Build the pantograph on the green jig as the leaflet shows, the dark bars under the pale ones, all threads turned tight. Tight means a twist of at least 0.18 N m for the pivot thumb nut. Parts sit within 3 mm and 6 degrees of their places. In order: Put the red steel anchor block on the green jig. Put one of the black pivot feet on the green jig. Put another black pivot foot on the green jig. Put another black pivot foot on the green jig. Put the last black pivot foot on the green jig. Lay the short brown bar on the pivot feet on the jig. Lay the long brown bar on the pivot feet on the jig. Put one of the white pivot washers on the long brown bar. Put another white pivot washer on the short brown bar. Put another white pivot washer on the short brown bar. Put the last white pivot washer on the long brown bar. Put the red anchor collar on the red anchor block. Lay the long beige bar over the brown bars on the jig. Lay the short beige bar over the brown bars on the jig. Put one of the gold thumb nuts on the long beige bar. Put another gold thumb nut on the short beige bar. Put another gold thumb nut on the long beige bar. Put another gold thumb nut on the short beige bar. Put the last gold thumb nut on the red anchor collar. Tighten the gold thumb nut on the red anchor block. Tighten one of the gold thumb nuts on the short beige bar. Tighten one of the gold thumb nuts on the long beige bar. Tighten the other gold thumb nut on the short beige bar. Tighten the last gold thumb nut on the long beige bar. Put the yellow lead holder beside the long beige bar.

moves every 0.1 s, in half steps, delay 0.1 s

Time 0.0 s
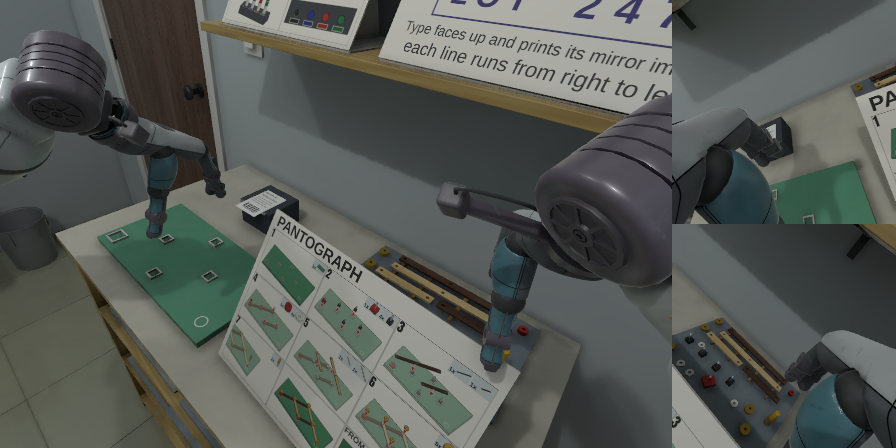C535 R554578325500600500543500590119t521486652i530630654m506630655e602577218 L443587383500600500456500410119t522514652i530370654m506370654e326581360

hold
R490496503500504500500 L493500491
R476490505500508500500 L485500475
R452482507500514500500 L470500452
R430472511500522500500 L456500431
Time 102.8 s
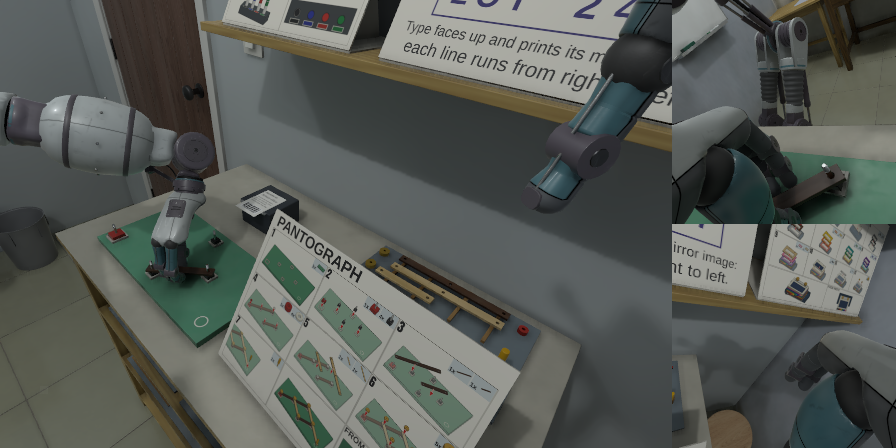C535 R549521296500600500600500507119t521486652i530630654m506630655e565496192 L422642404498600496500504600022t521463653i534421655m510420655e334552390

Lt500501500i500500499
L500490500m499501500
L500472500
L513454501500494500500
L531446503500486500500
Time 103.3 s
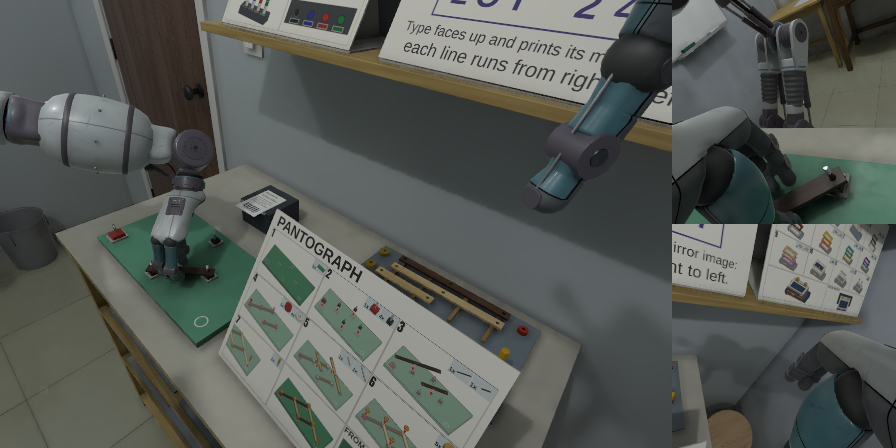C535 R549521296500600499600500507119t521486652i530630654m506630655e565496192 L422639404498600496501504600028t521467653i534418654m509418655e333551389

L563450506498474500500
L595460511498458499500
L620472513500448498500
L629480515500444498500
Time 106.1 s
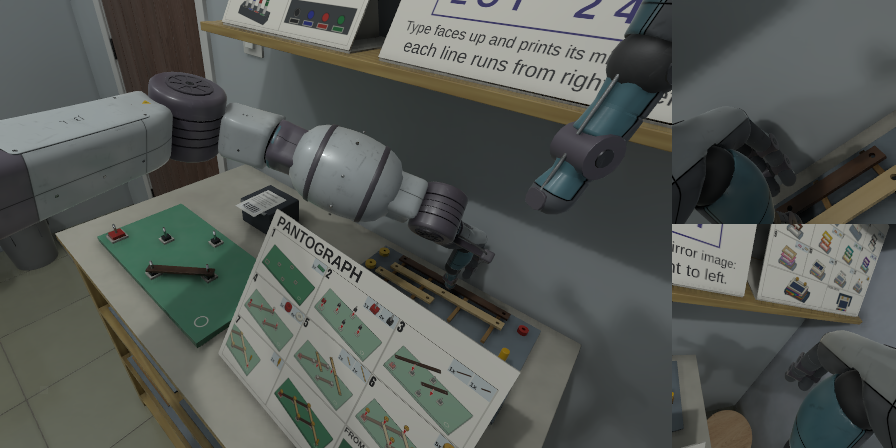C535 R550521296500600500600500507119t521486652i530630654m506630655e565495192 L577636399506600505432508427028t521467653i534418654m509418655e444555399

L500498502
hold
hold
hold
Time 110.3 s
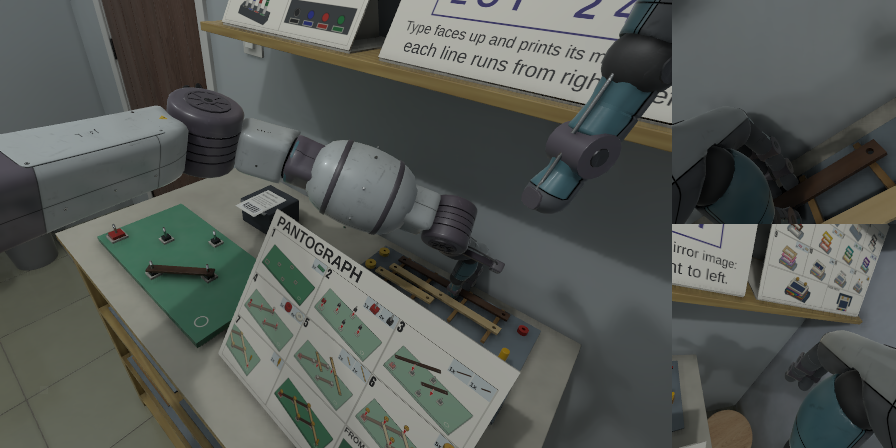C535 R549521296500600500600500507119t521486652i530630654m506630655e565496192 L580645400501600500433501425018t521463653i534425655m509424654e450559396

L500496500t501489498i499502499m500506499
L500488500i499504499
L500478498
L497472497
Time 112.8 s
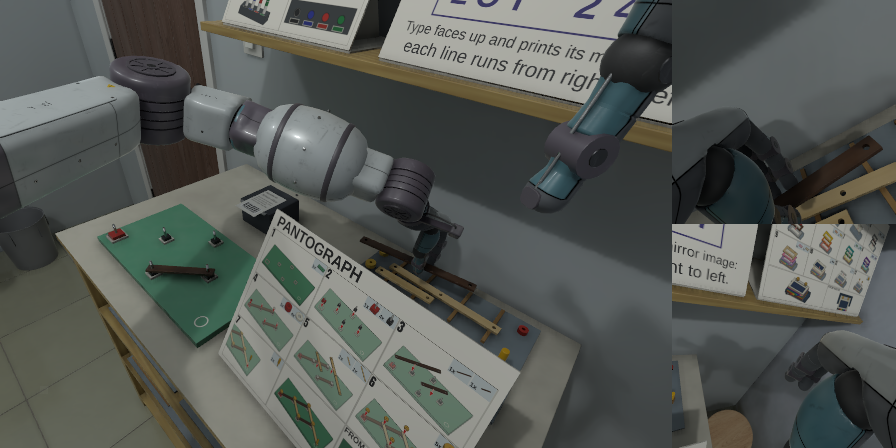C535 R549521296500600500600500507119t521486652i530630654m506630655e565496192 L553629404501600500440500420015t522461653i533424654m509426654e428550405

L373480527499486502500e385488516
L371484530499486502500e385492510
L372484532499484502500e384492504
L372484534499484502500e378498497
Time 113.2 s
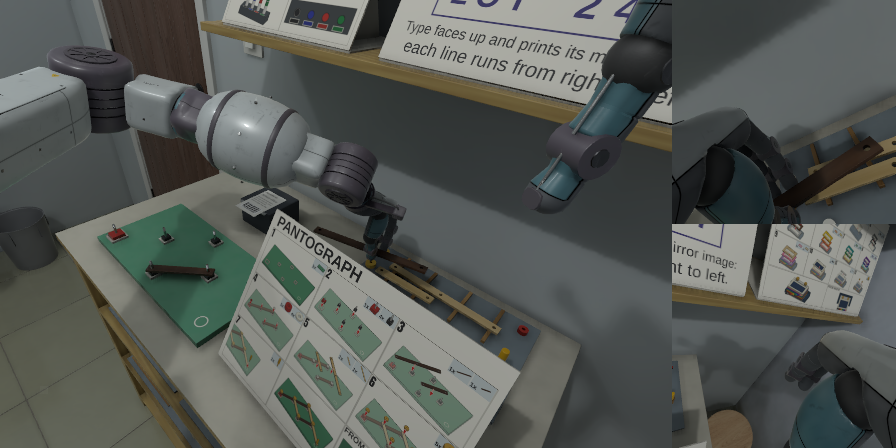C535 R549521296500600500600500507119t521486652i530630654m506630655e565496192 L527625409501600499448500414015t521461653i533424654m509426654e404548408

L375486535499484502500e379500491
L375486537499484502500e378498485
L373492536499484502500e382500480
L373492536498484500500e381502472
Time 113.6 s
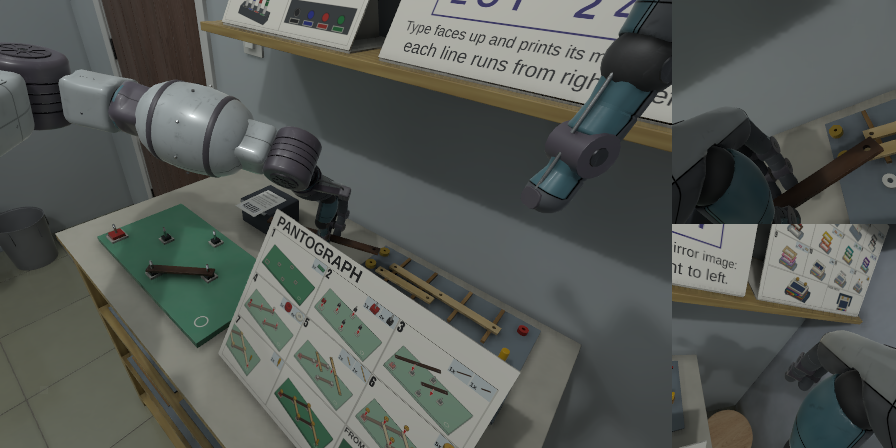C535 R549521296500600500600500507119t521486652i530630654m506630655e565495192 L501622416501600499458499409015t521461653i533424654m509426654e379548407

L373492536498486500500
L373494536499486502500
L372500534499486502500
L374502531498486500500
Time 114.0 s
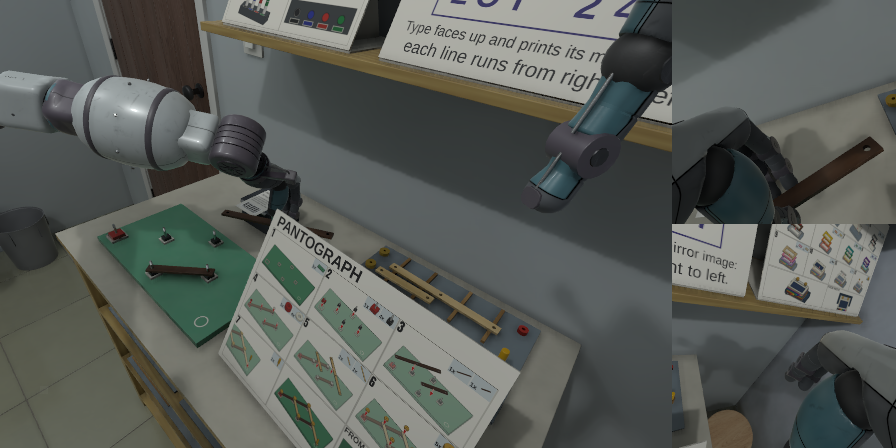C535 R549521296500600500600500507119t521486652i530630654m506630655e565496192 L475621423501600498468498405015t521461653i533424654m509426654e354549400

L374506531498486500500
L373510529499486502500
L373512527500486502500e404510432
L372514525500486500500e405514427
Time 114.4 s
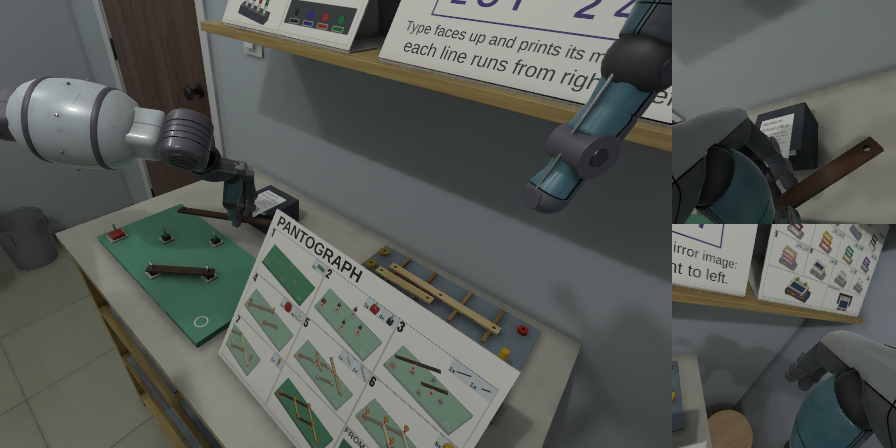C535 R549521296500600500600500507119t521486652i530630654m506630655e565496192 L449623430501600497477498403015t521461653i533424654m509426654e331550388

L374518523500488500500e411512424
L376518522500490500500e416508421
L379524520498490500500e429508424
L389526515499490502500
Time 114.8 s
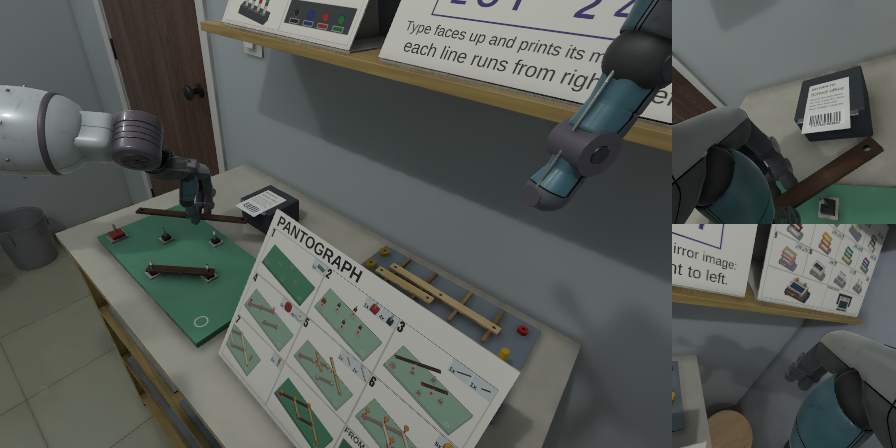C535 R549521296500600500600500507119t521486652i530630654m506630655e565495192 L423626435502600497486498401015t521461653i533424654m509426654e312553372

L416520511500492502500
L445512509
L472508504500498500500
hold
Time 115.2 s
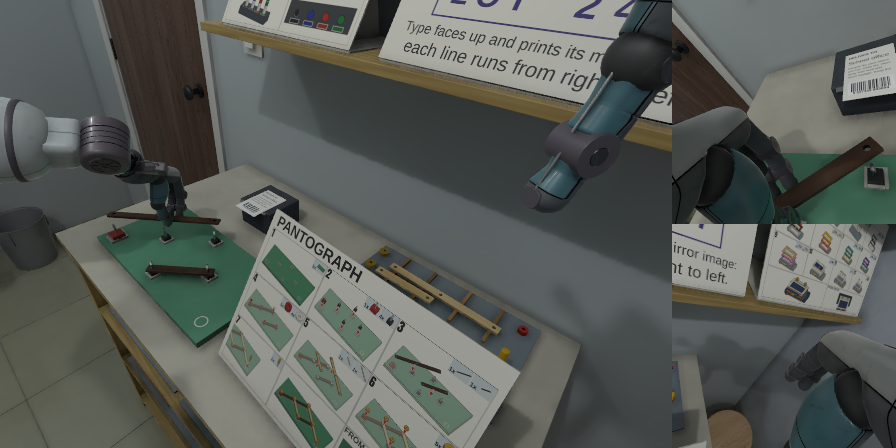C535 R549521296500600500600500507119t521486652i530630654m506630655e565496192 L407630437501600497490497401015t521461653i533424654m509426654e302553360

hold
L502508491505498503500
L503516485509496502500
L501520487
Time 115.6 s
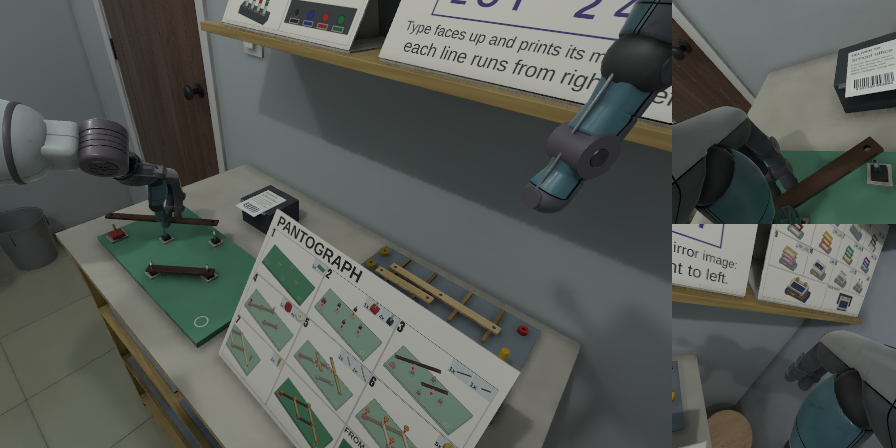C535 R549521296500600499600500507119t521486652i530630654m506630655e565496192 L407631436500600499491499400015t521461653i533424654m509426654e302553359

L501516494
L500514500
L500512502
L500512500e502508501
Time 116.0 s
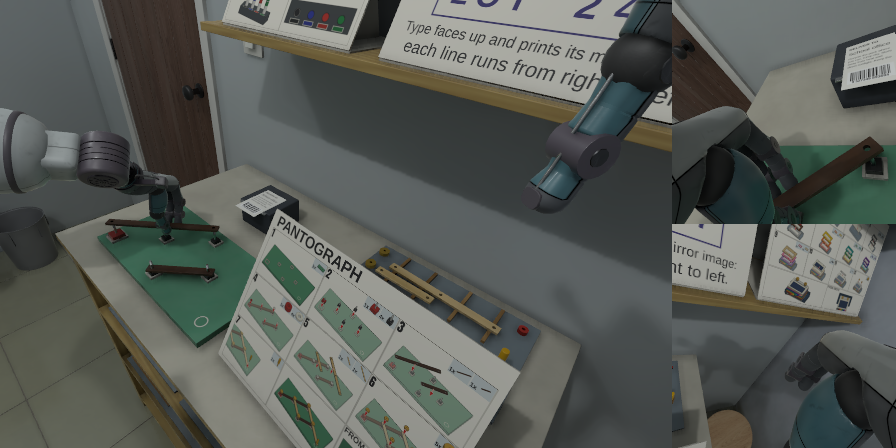C535 R549521296500600500600500507119t521486652i530630654m506630655e565496192 L407634435501600501492501400015t521461653i533424654m509426654e302552360

L500510500
L500506500
L500502500
hold
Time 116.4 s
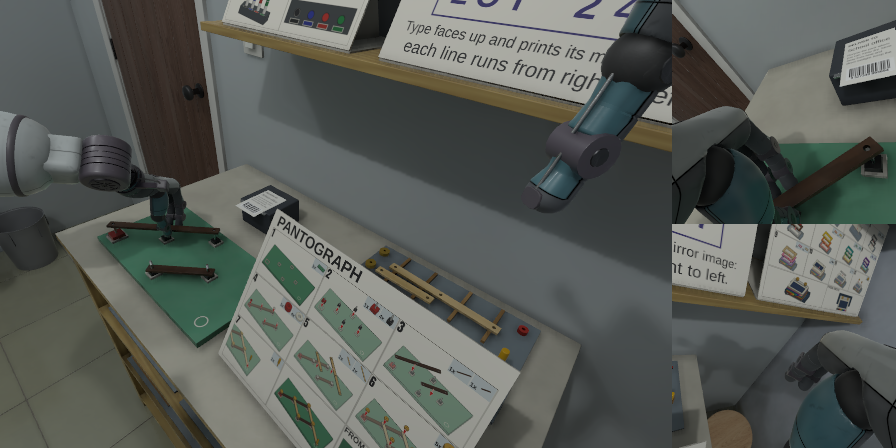C535 R549521296500600500600500507119t521486652i530630654m506630655e565496192 L407636435501600501492501400015t521461653i533424654m509426654e302553360

hold
L501500504490500500500
L499502506480500503500
L500502508478500501500
L500504508482500500500
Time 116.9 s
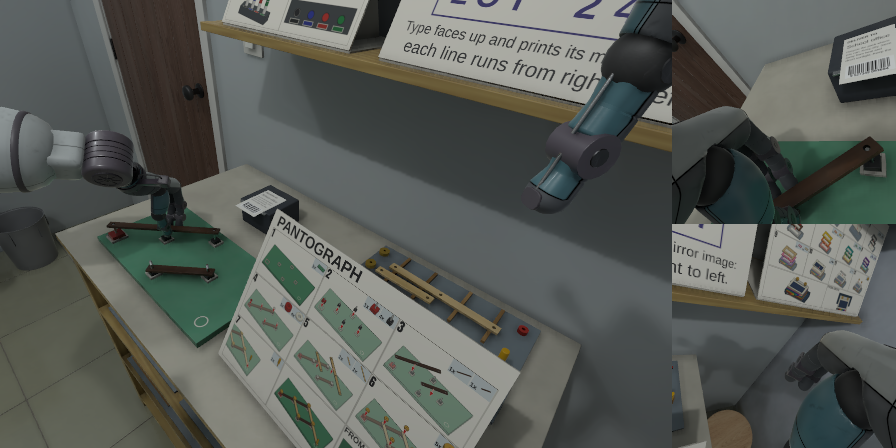C535 R549521296500600500600500507119t521486652i530630654m506630655e565496192 L407637435500600494492494400015t521461653i533424654m509426654e304553362

L501504506490500500500
L500508500
L500508498504500501500
L499508496510500500500
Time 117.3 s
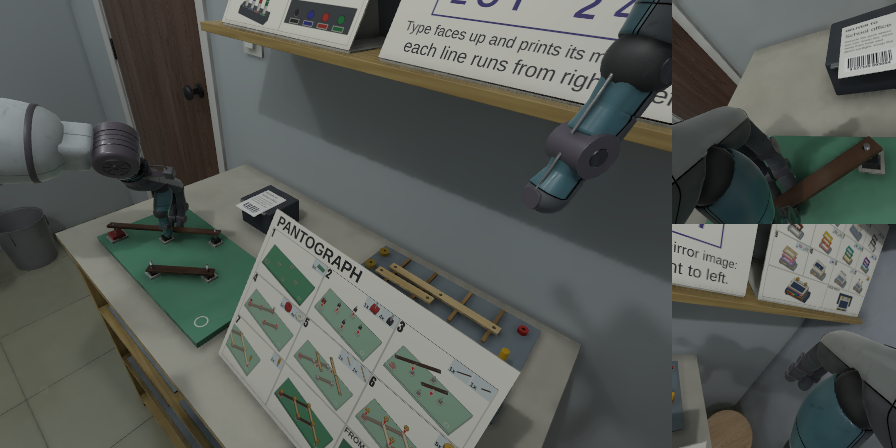C535 R549521296500600499600500507119t521486652i530630654m506630655e565496192 L407638436500599486492486401015t521461653i533424654m509426654e305552364

L499506496514500499500
L499506494514500499500
L501504496510500500500
Lt499492498i500503499
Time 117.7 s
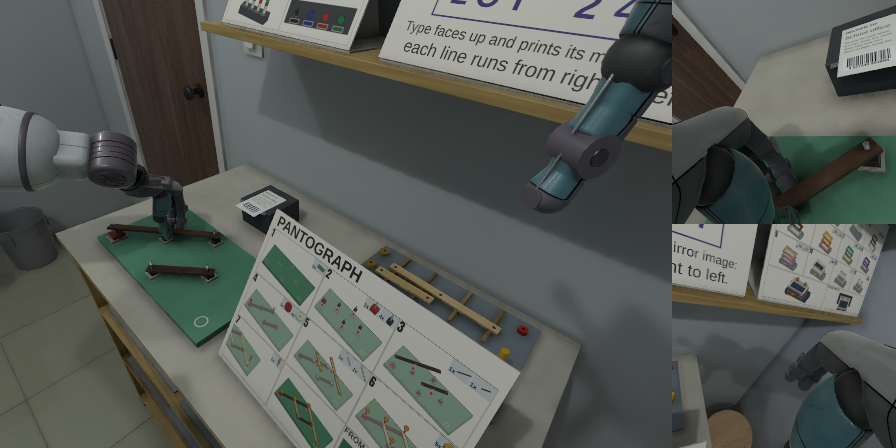C535 R549521296500600500600500507119t521486652i530630654m506630655e565496192 L407639435500600493492493401015t521461653i533424654m509426654e304552362

hold
hold
L500504498502500500500
L500508498505500497500
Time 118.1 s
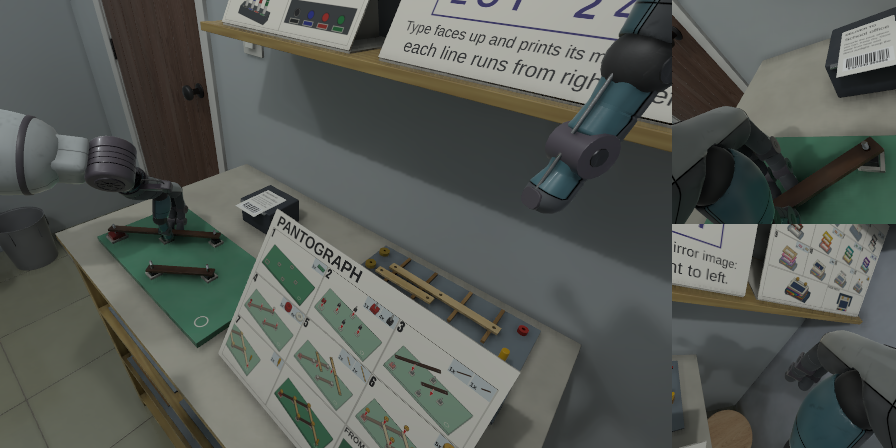C535 R549521296500600500600500507119t521486652i530630654m506630655e565496192 L407639435500600496492496400016t521461653i534424654m509426654e304552362

L500510498506502499500
L498508499506500499500
L500506498
L500504500
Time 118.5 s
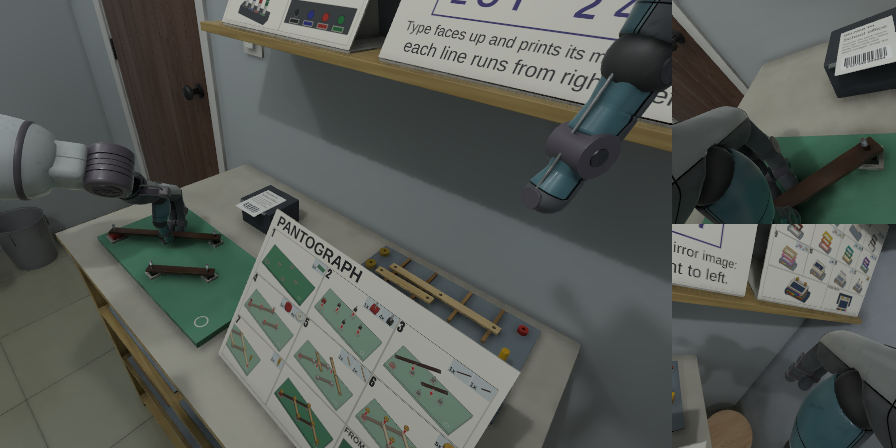C535 R549521296500600500600500507119t521486652i530630654m506630655e565496192 L407641435501600499492499400016t521461653i534424654m509426654e304552362

L500502500
hold
hold
hold
Lt500496499i500501500m500503499
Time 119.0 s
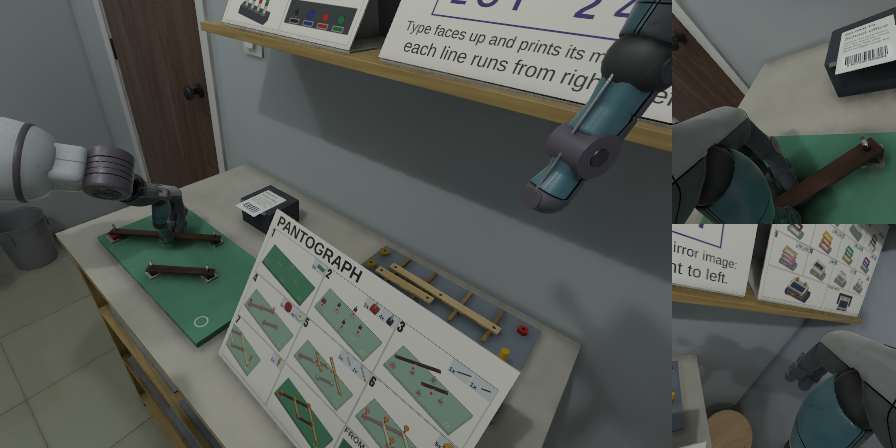C535 R549521296500600500600500507119t521486652i530630654m506630655e565496192 L407642435501600500492500400016t521461653i534424654m509426654e303552361

Lt500501500i500501500m500501500
Li500499500m500499500
hold
Lt500501500i500498500m500499500
Li500498500m500498500
Lt500505500i500495500m500494500
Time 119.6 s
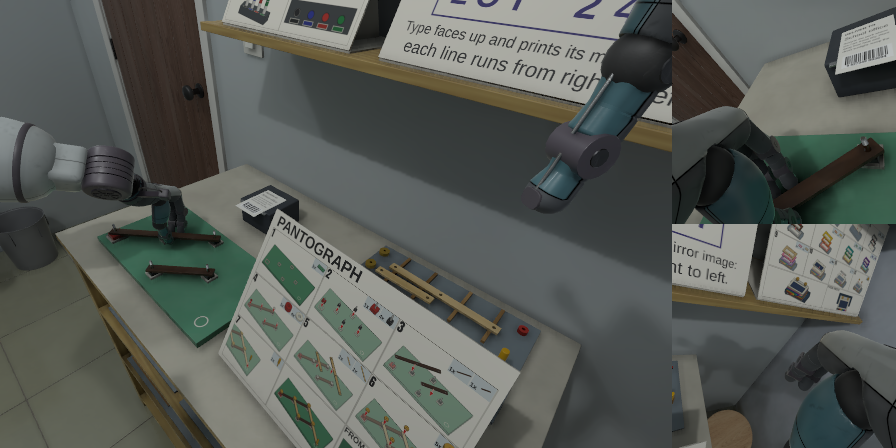C535 R549521296500600500600500507119t521486652i530630654m506630655e565496192 L407642435501600500492500400019t521464653i534423654m509424654e303552361

Li500495500m500493500
Lt500503500
hold
L500496500i500499500
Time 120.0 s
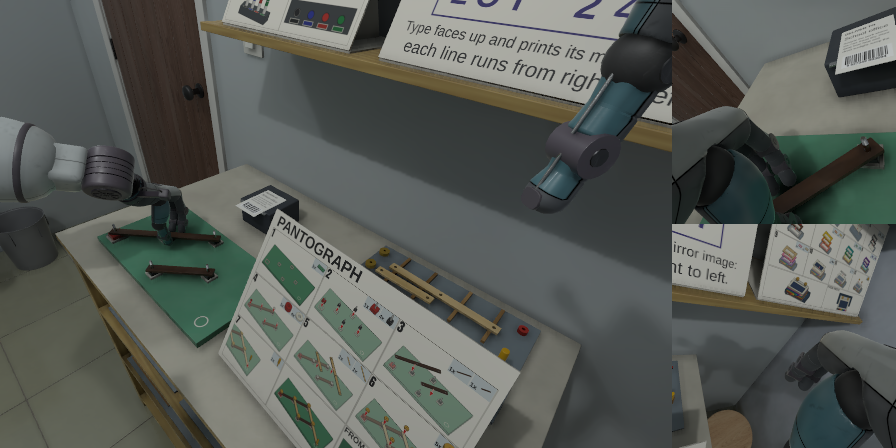C535 R549521296500600500600500507119t521486652i530630654m506630655e565496192 L407642435501600500492500400030t521468653i534418654m509417654e303552361

L500486500e497508495
L500468500
L500448500
L500436500
